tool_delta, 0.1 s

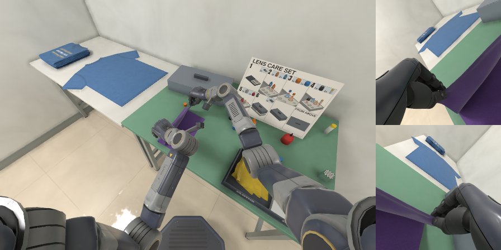R 21 556 588, -26 94 22, -74 -34 58, 0, tips 13 42 124, 21 50 126, 4 52 126, -12 47 122, -28 49 109. L -108 554 390, -22 94 27, 58 35 -74, 0, tips 17 -43 125, 21 -53 126, 4 -48 125, -12 -47 121, -28 -49 110. Base. Head 0 52. Camera 1498, 0 79 62, 100 0 0

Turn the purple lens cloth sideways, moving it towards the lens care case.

R496488505496500500501t504515494i500492497m500496498r500501500l500501500 L503512506504500500500t500484494i499512495m500504498r500500500l500499500 B500500500 E500499
